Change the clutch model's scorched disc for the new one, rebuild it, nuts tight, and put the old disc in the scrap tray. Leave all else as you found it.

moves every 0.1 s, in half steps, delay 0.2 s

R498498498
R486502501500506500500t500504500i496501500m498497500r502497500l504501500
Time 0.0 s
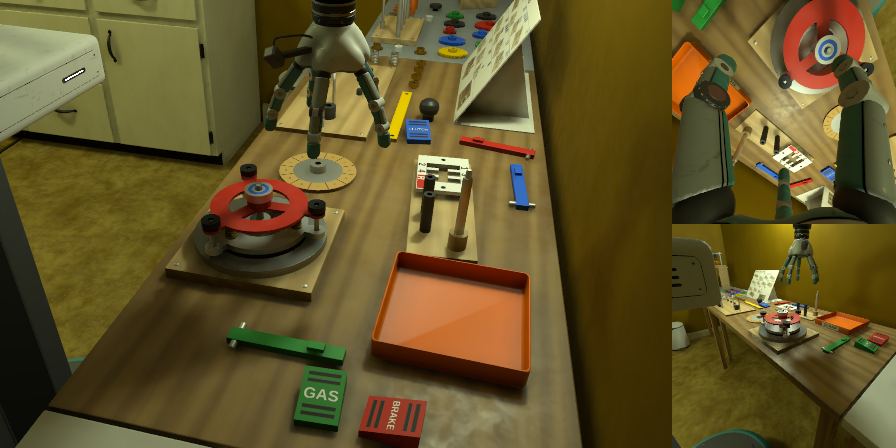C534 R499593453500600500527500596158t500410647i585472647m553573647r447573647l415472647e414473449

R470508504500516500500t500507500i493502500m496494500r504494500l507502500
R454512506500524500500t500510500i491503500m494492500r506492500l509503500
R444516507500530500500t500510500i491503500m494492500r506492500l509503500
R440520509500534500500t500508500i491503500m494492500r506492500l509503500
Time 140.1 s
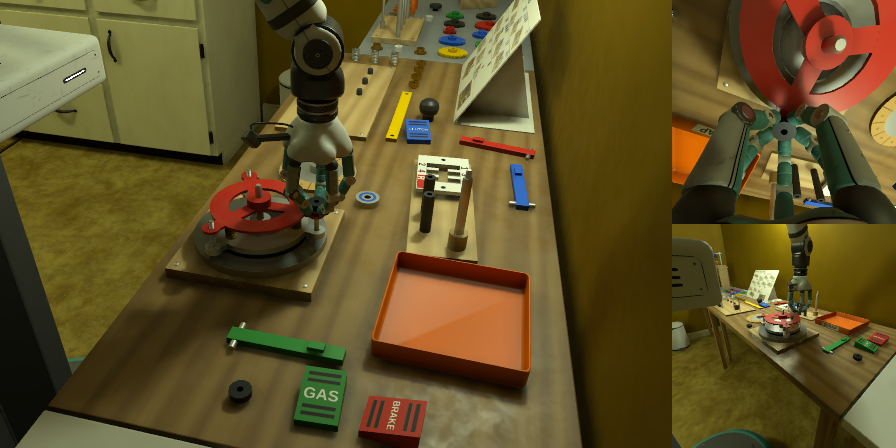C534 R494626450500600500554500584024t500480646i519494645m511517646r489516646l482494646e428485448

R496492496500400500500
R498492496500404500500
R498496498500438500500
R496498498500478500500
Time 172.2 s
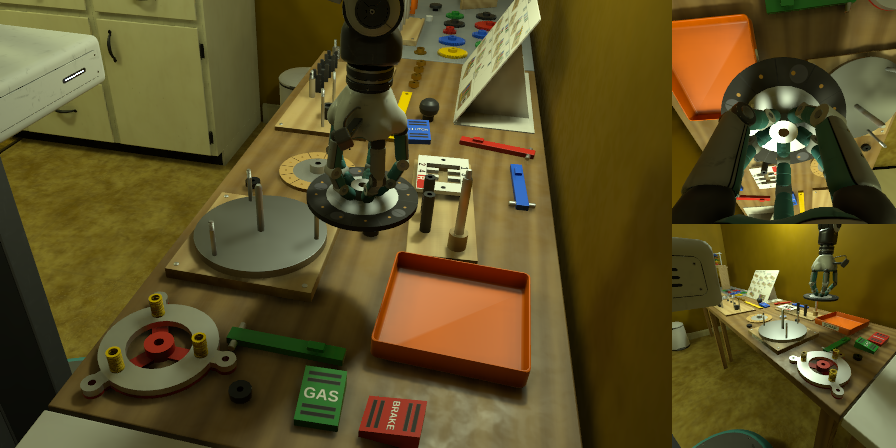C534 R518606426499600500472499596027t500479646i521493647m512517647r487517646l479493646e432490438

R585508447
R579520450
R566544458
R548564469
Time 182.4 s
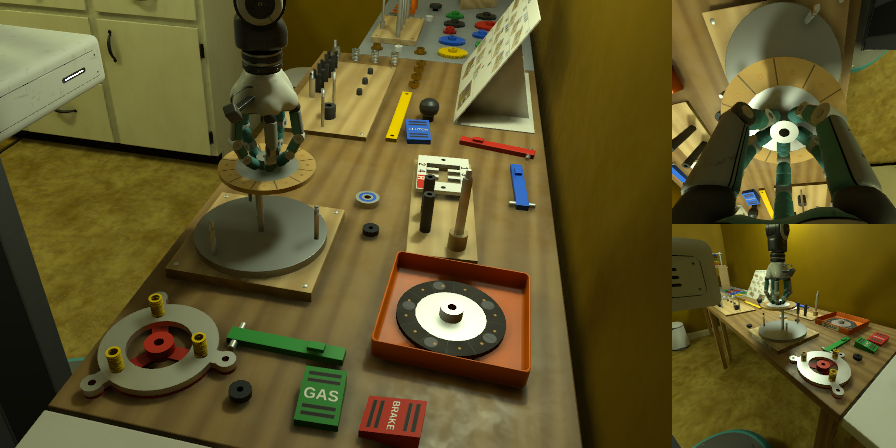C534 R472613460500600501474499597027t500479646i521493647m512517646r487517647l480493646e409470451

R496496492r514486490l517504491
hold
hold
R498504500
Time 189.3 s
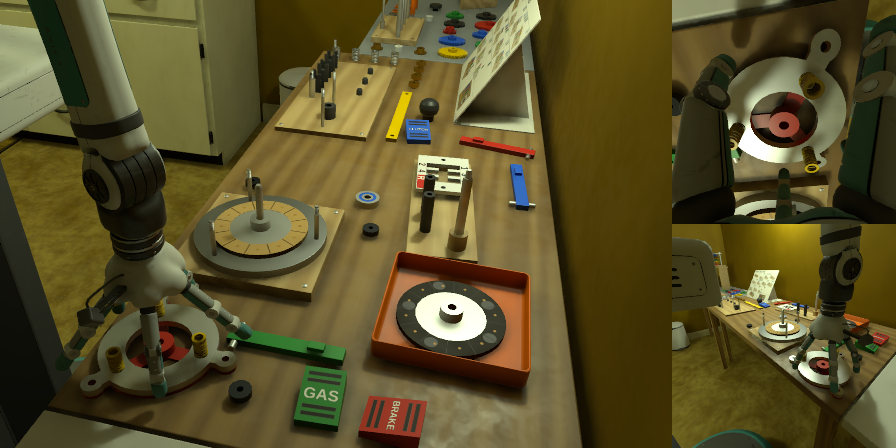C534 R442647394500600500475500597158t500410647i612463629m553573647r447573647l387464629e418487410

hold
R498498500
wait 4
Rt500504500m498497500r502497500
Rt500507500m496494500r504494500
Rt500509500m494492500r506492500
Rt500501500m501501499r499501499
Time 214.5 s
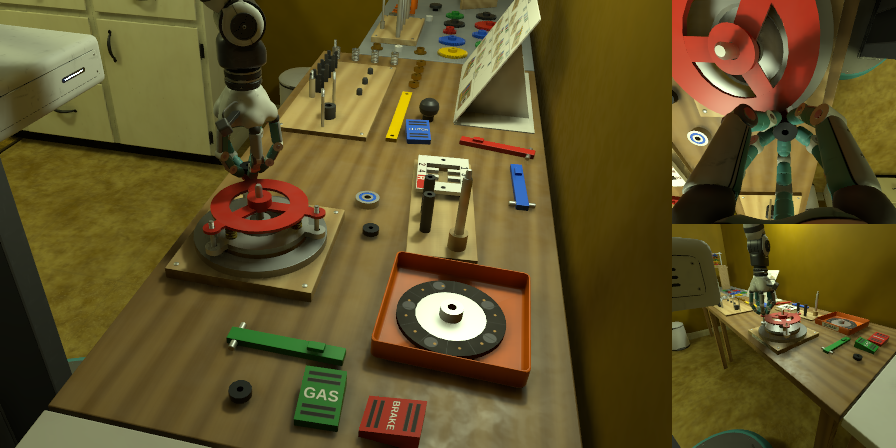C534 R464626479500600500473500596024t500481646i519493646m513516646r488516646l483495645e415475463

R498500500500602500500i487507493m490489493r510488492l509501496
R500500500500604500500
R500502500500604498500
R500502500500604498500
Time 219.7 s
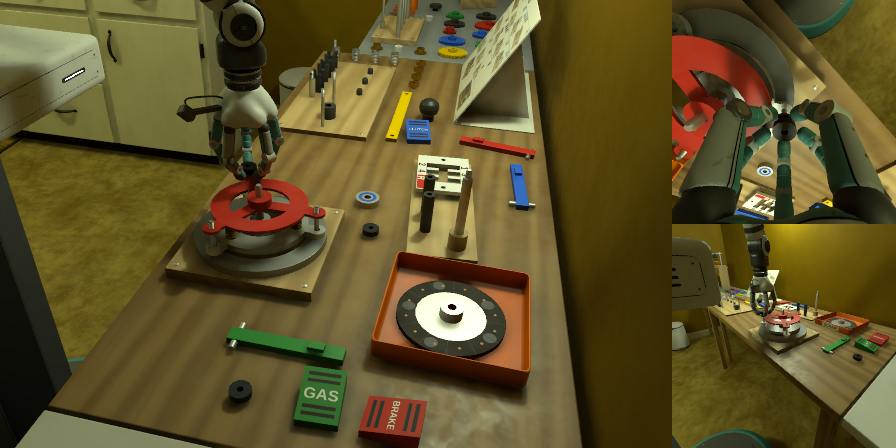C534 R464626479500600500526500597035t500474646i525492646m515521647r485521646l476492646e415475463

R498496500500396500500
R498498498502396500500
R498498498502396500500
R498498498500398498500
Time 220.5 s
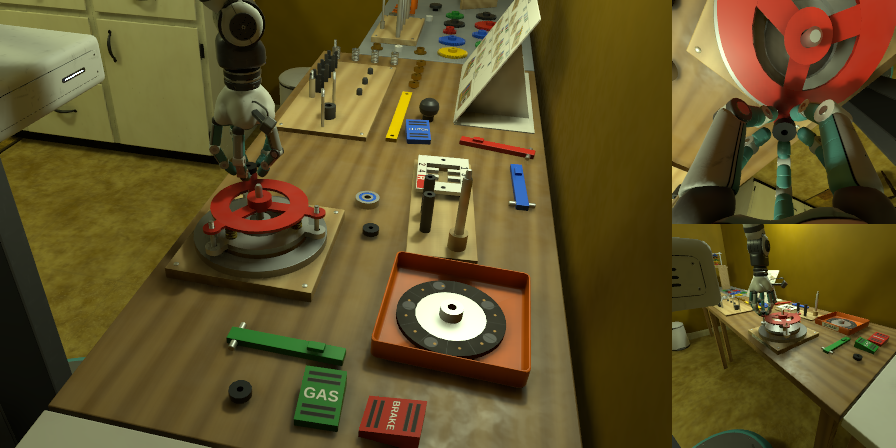C534 R464626479500600500401500515035t500474646i525492646m515521647r485521646l476492646e414475463

R498498500500466500500
hold
hold
Rt500501500i499501500m498498500r501499500l502500500
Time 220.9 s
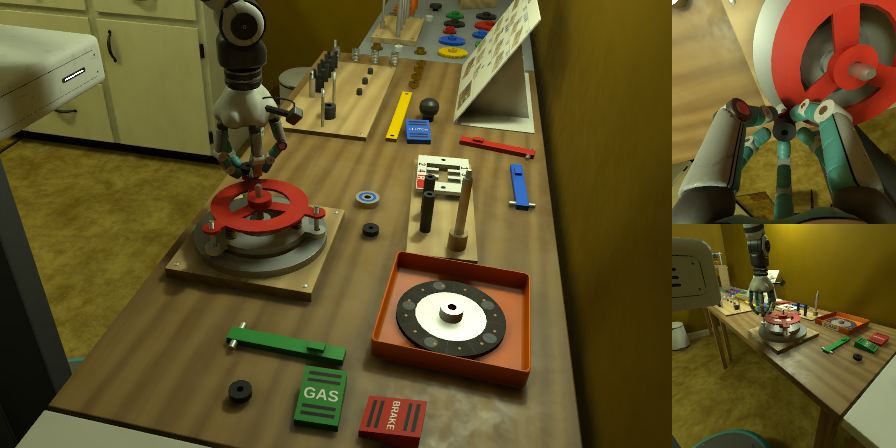C534 R464626479500600500401500490035t500474646i525492646m515521647r485521646l476492646e415475463

R496498498500502500500t500504500i496501500m497496500r503496500l504501500
R496498498500506500500l504502500
R498498498500514498500t500504500i496501500m497496499r503496500l504502500
R498498498500548498500t500504500i496502500m499499499r502497500l504501500
R498498500500584500500t500501500i500501500m499499499r501499499l501500499
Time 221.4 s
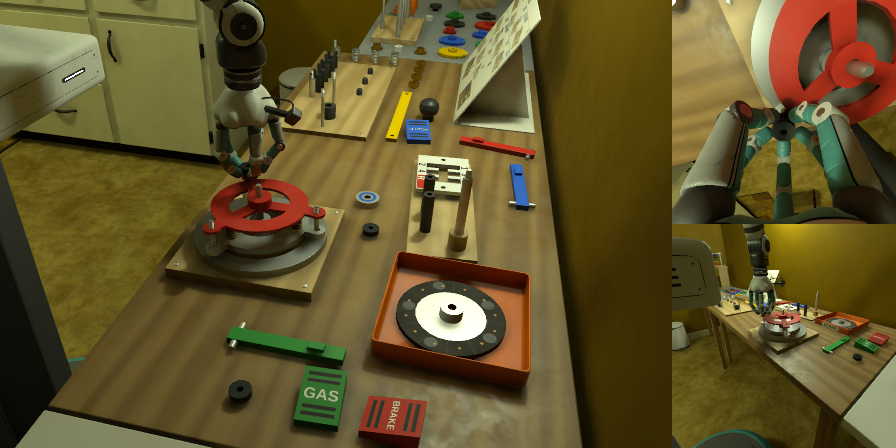C534 R464626479500600500400500495028t500478646i521493646m513518647r487518647l479494647e414475463

R500498500500602500500t500503498i495502497m495494496r503493496l506502496
R498498498500604500500t500507496i490503494m492489494r506488493l511503494
R498498498502604500500t500510495i486504493m490487492r508486492l514504493
R500498498502604500500i488504493
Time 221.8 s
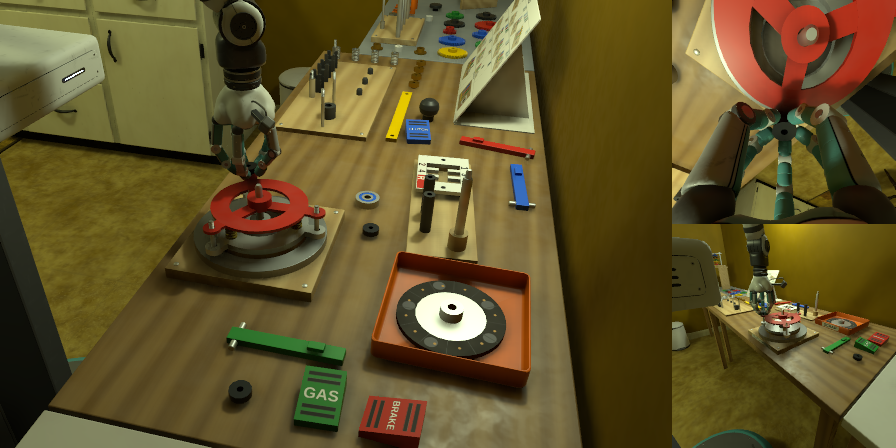C534 R464626479500600500428500569025t500479646i519493645m512516646r489517646l481494646e414475463

R500496498500604500500i488505494
R500496498498604500500r506486493
R498496498500604500500
R498496498500604498500i488505493r506486492
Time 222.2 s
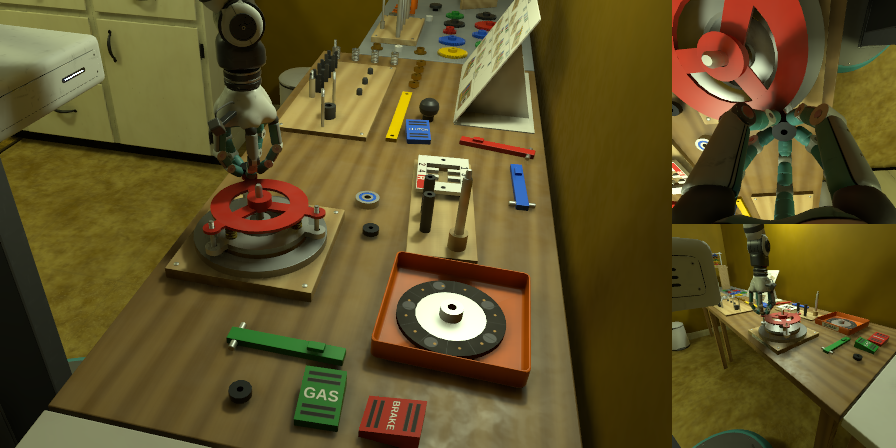C534 R464626479500600500489500599024t500480646i519493646m512516646r490517646l482494646e415475463

R500498498500604500500
R500498498500604500500
R498496498500604500500
R498496498500604500500
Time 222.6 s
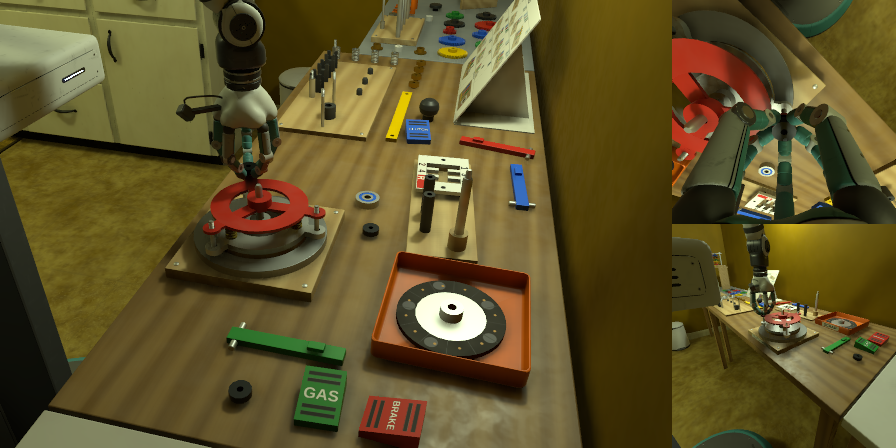C534 R464626479500600500563500577024t500480646i519493646m512516646r490516646l482494646e415475463

R498498498500604500500
R498498498500602498500
R498496498500602498500
R498496498500604500500i489506493m492489493r505486492l512505493
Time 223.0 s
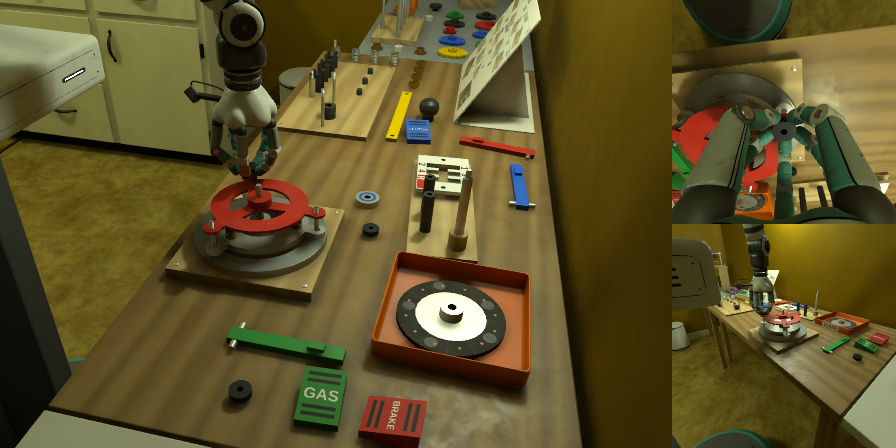C534 R464626479500600500600500500024t500479646i519493645m512516646r489516646l482494646e415475463

R500498498502604500500
R500498498502604500500
R498496498500604500500
R498496498500604500500
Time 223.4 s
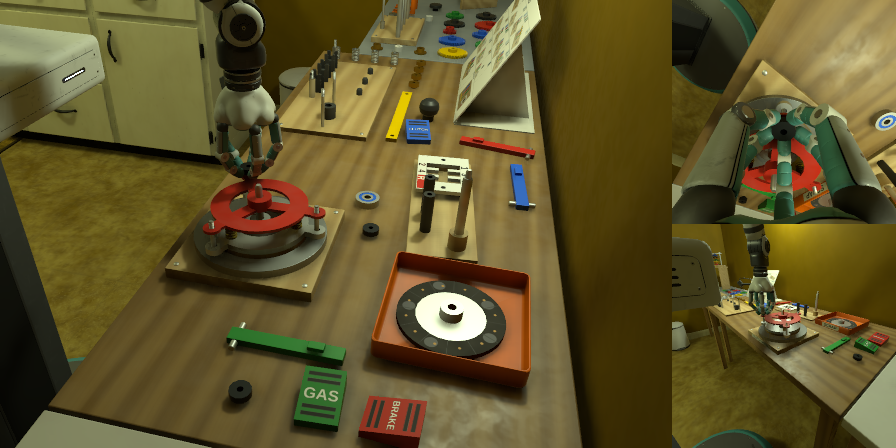C534 R464626479500600500577500436024t500479646i518493645m512515646r489516646l482494646e415475463

R498498498500604498500
R498496498500604498500
R498496498500604500500
R500498498500604500500
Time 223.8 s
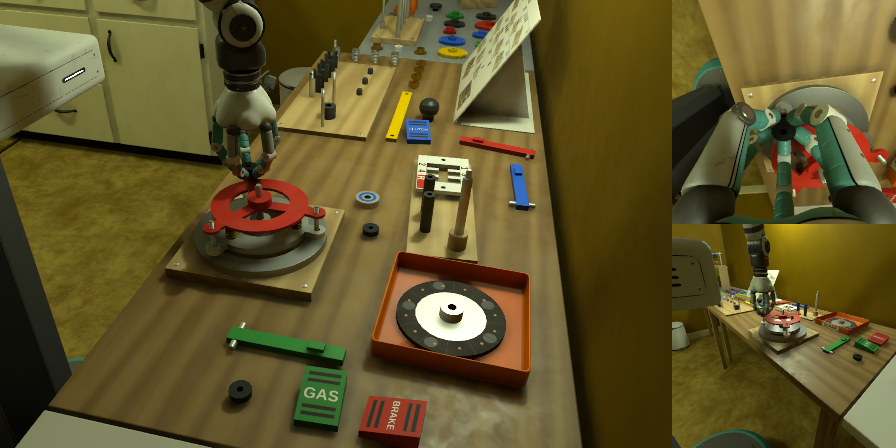C534 R464626479500600500508500400024t500479646i518494645m512516646r489516646l481494646e414475463

R500496498500604500500
R498496500500604500500t500510494i490505495m494489494
R498498500500604498500
R498496498500576498500
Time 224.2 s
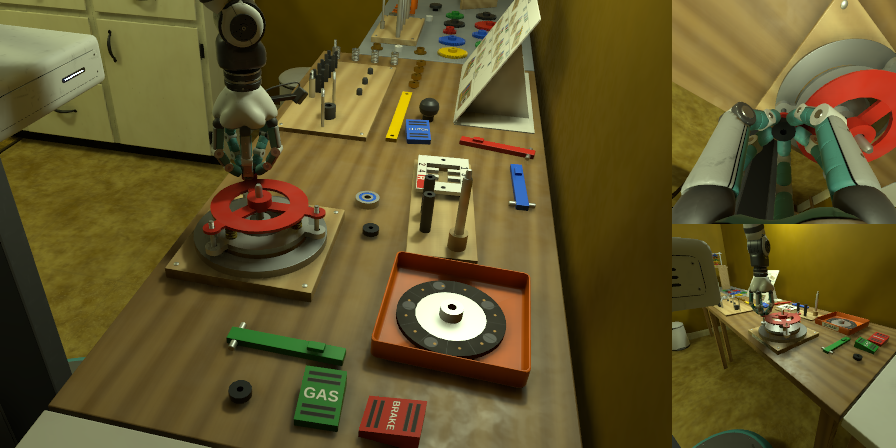C534 R464626479500600500427500432024t500480646i518494645m512516646r489516646l481494646e415475463

R500496498500534500500
Rt500508496i492505496m495490495r504487494l510504495
Rt500509496i491505495m494489494r505486493l512505494
Ri490505495r506486493
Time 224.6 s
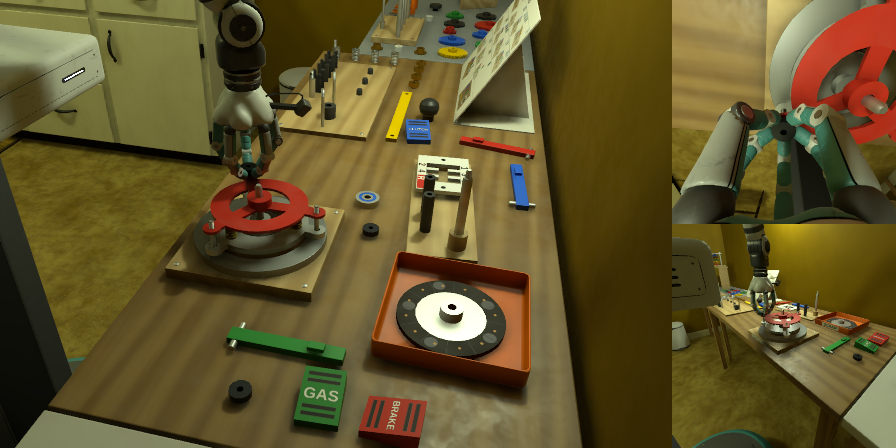C534 R464626479500600500412500452024t500480645i518494645m512516646r488516646l481494646e415475463

Rt500505498i495502498m497494497r503493497l506502497
R498498498500498498500t500500499i500499500m500499500r500500499l501500500
R498498498500494500500t500499500i501500500m501500500r500500499l499500500
R498498500500492500500m501500500r500500499
R498498498500466500500t500499500i501500500m501501500r499500500
R498498498500426500500t500498500i502499500r499501500l499500500
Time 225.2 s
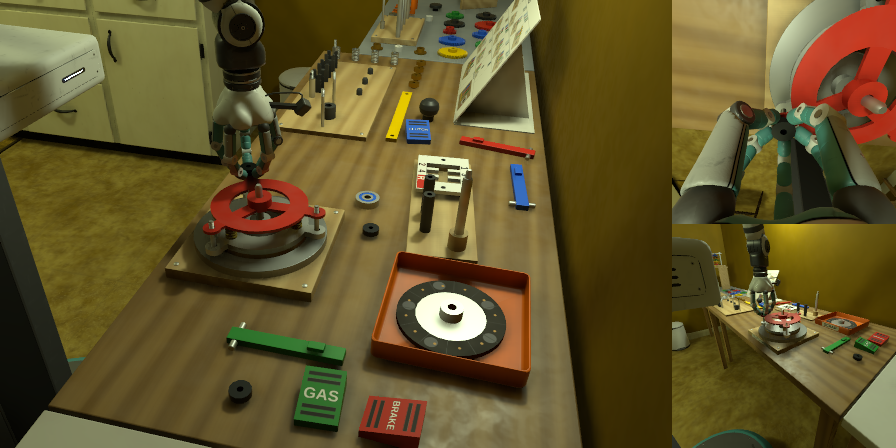C534 R464626479500600500413500450027t500478646i520493646m512517647r488518646l480493646e415475463

R498498498500404500500t500497499i503499499m502502499r498502500l497499499
R498498498500398500500t500498500r499502500l497500499
R498498498500396500500t500499500
R498498498500396500500i502499501m501502500r499502500l498499500
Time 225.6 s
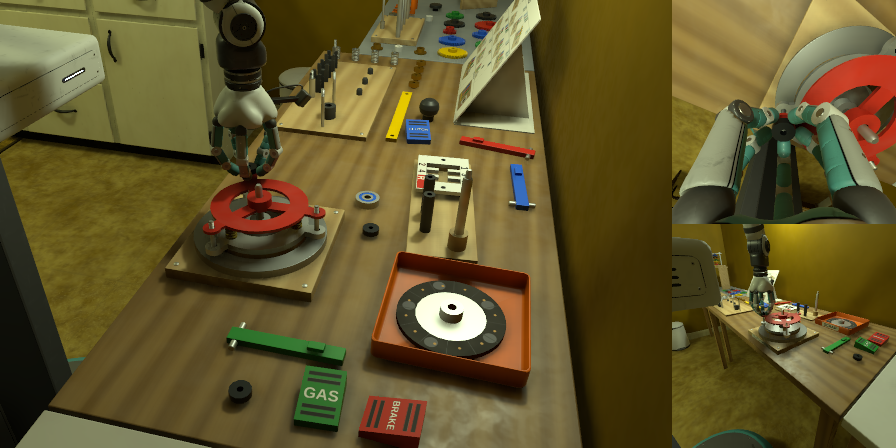C534 R464626479500600500454500411032t500476645i522493645m514519646r486519646l478493646e415475463

R496498500500396500500t500499501i502499501m501502501l498499501
R496498500500396500500i502499501
R498498498500396500500t500499501
R498498498500396500500t500499500i502500501r499501500
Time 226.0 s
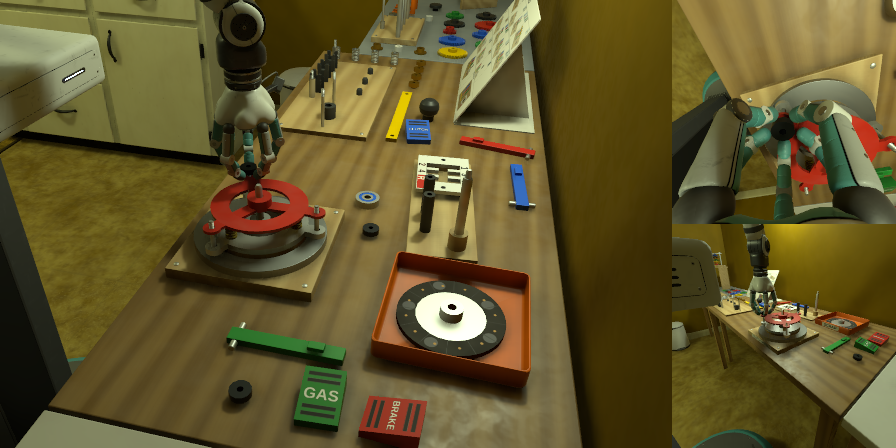C534 R464626479500600500531500405036t500474646i524492646m515521646r485521646l475492646e414475463

R498498498500396500500
R498498498500396500500
R498498498500398500500
R498498498500398500500
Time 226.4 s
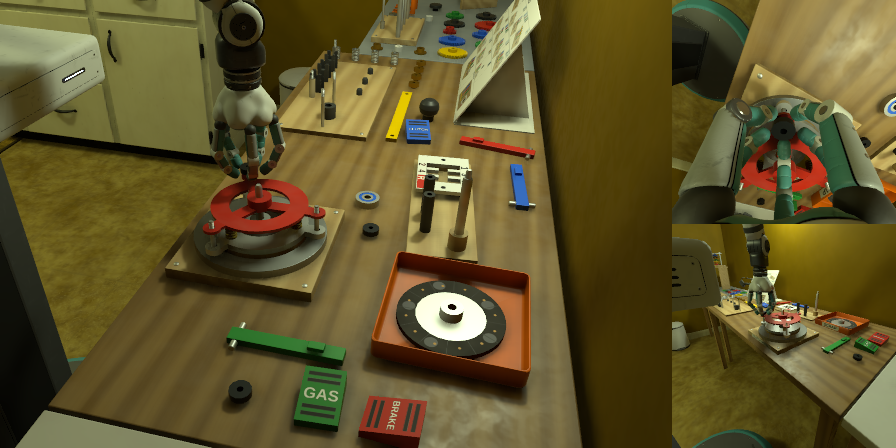C534 R464626479500600500590500456037t500473646i525492647m515521647r484522646l475492646e414475463

R498498500500396500500
R498498500500396500500
R498498498500396500500
R498498498500396500500
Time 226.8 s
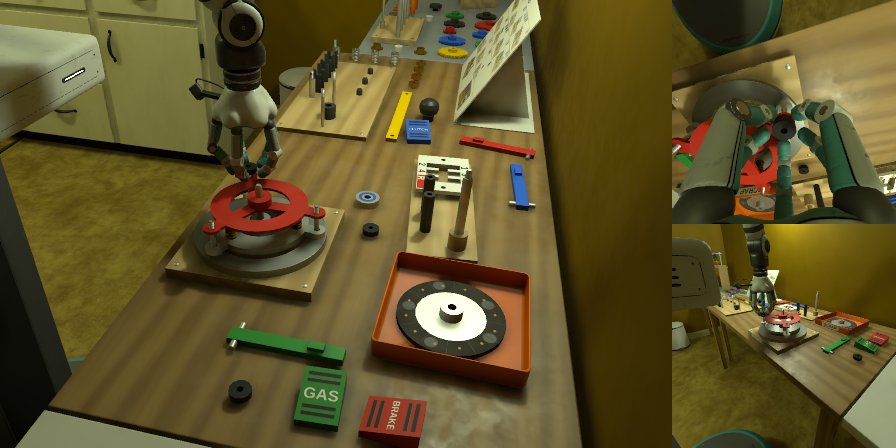C534 R464626479500600500591500542038t500473646i526492647m515521647r484522646l475492646e414475463

R498498498500396500500
R498498498500396500500
R498498498500396500500
R498498500500396500500
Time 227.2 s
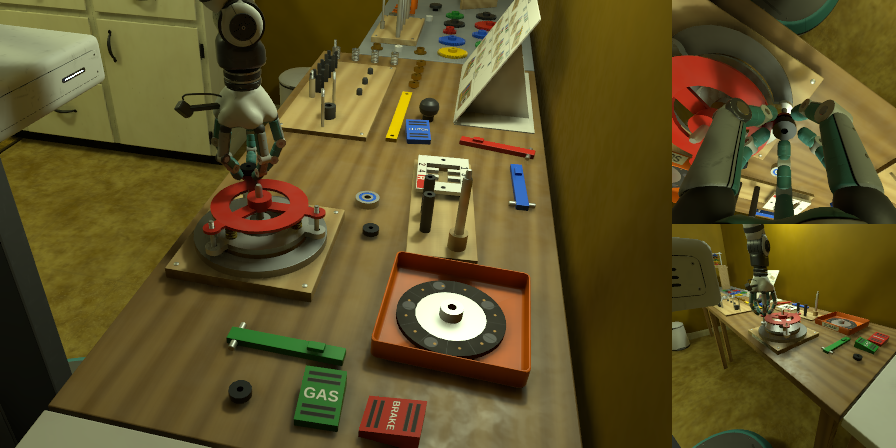C534 R464626479500600500543500590038t500473646i526492647m515521647r484522646l475492646e415475463

R498498500500396500500
R498498498500396500500
R498498498500398498500
R498498498500398498500
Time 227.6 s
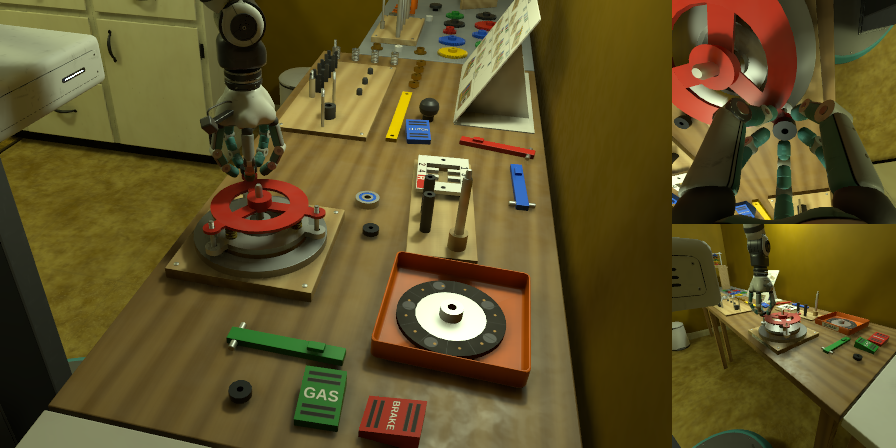C534 R464626479500600500465500594038t500473646i526492647m515521647r484522646l475492646e415475463

R496498498500396500500
R496498498500396500500
R498498498500396500500
R498498500500410500500
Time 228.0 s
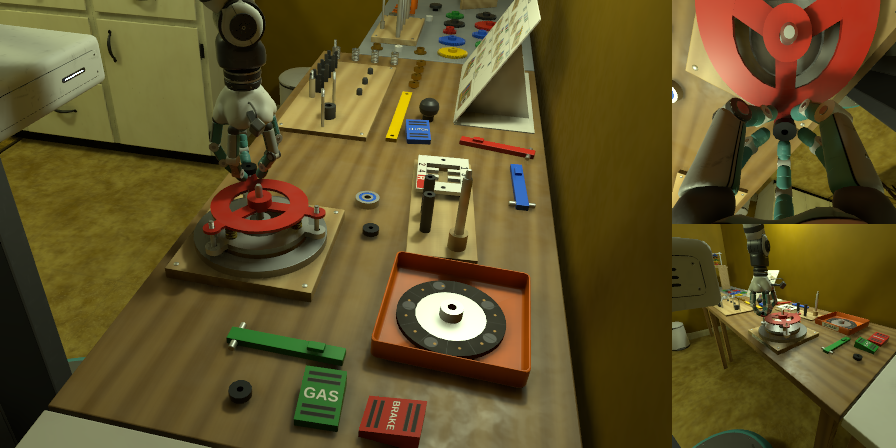C534 R464626479500600500409500541038t500473646i526492647m515521647r484522646l475492646e414475463

R498500500500450500500
R498498498500484500500
R498498498
hold
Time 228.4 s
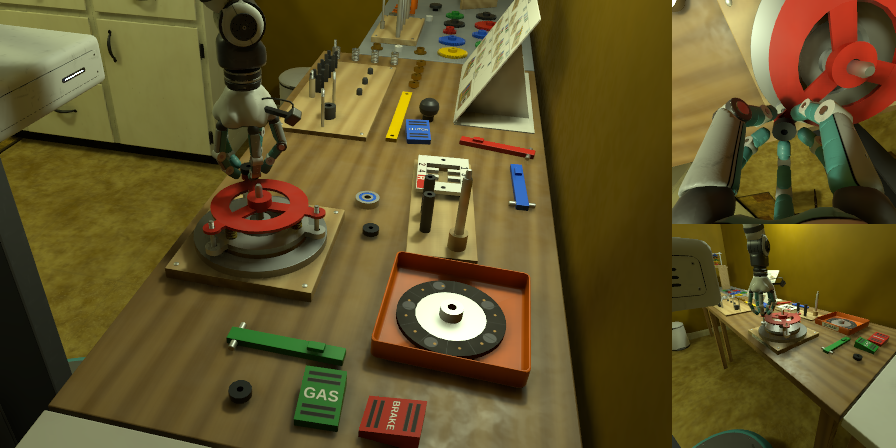C534 R464626479500600500401500490038t500473646i526492647m515521647r484522646l475492646e415475463

Rt500502500i497501500m498498500r501498500l502501500
R498498498500502498500t500505500i495501500m497496500r503496500l504501500
R498498498500504498500i495501500m497495500l505501500
R498498500500506500500t500505500i495502500m497495500r503496500l505501500
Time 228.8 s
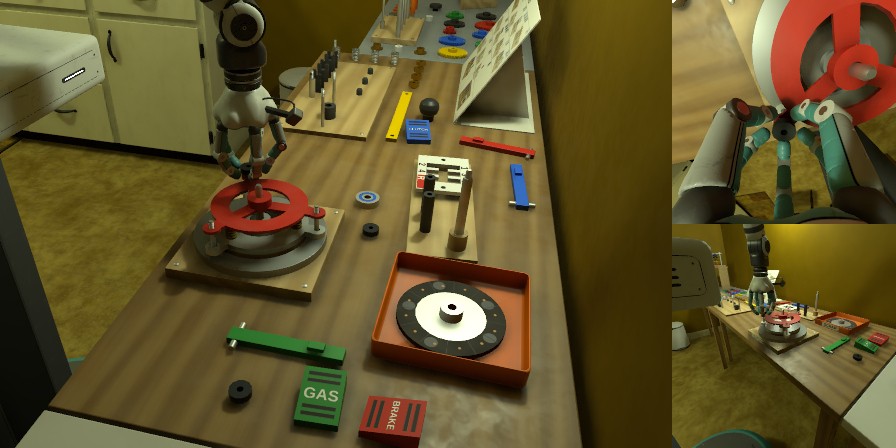C534 R464626479500600500400500490034t500475646i523493647m514520647r485521647l476492647e415475463

R498498500500518500500t500505500i495502500r503496500l505502500
R498498498500556500500t500500499i498501499m498498499r500499500l501501499
R498498498502590500500t500503498i494502496m495494496r503495497l506502496
R498498498502602500500t500507496i489504493m491490492r506490493l512503493
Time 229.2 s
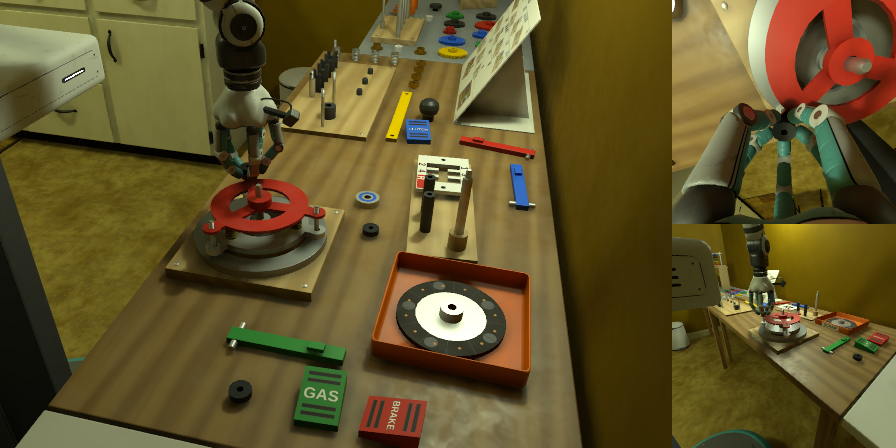C534 R464626479500600500401500512026t500480647i520494647m513517648r488518647l479494647e415475463

R498498500500604500500t500510495i486505492m489488491r508488492l515504492
R498498500500604500500
R500496500500604500500t500508496
R500496500500604500500m489489492
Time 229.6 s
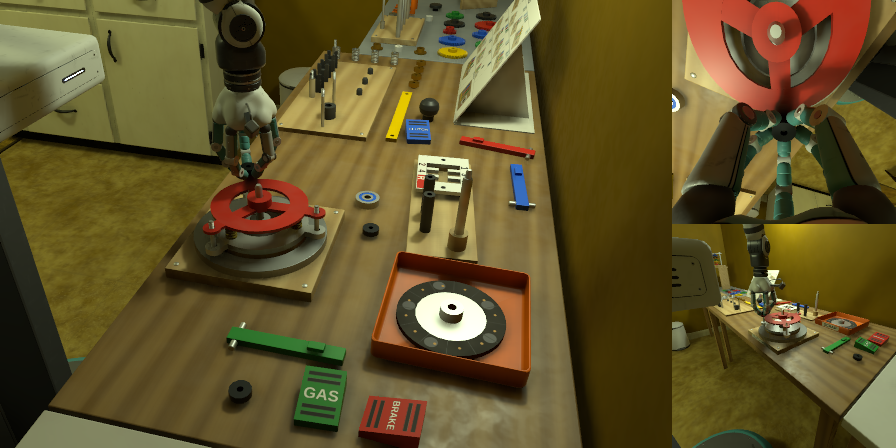C534 R464626479500600500438500579023t500481645i518494646m513515646r488516645l481493646e415475463

R500496500500604500500
R500496498500604498500
R500496498500604498500
R500496500500604500500
